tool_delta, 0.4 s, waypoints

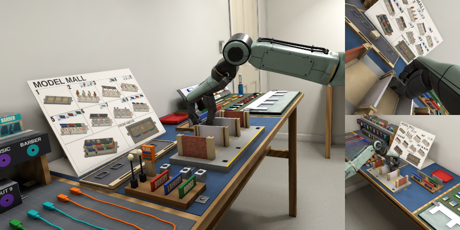R 83 211 804, 9 97 24, -85 -5 52, 4, tips 19 44 149, 31 68 150, 9 68 150, -13 52 67. Base. Camera 281, -2 21 98, 99 10 0

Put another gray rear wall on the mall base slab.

R500500499500500500509t500495500i500505500m499504500r500496509 B500500500
